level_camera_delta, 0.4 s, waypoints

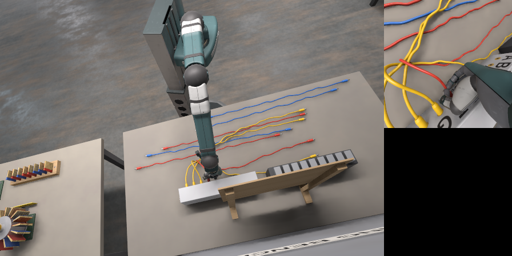R -127 1142 251, -54 76 -35, 73 63 24, 0, tips 18 36 106, 19 51 107, 7 45 63. Base. Camera 2004, -17 89 43, 98 18 0

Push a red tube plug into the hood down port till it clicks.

R499500507500500500500t502520487i504483487m500500500 B500500500
